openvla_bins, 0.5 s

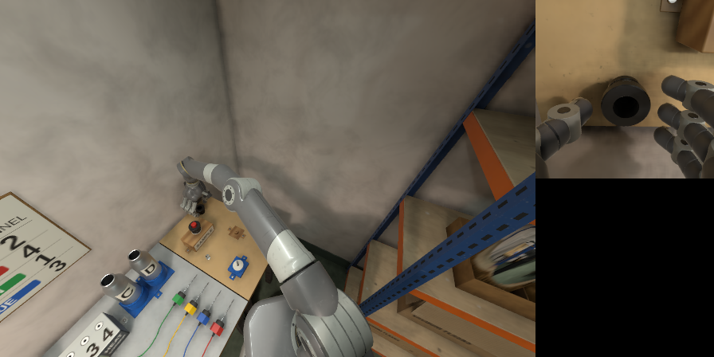R -381 151 1044, -9 72 69, -47 58 -67, 68, tips 0 -46 176, 30 45 178, 0 45 178, -30 45 178. Base. Camera 1627, 0 -72 -69

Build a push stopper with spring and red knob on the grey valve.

128 135 135 128 128 128 112 128 127 128 128 128 128 128 127 128 128 128 128 128 128 128
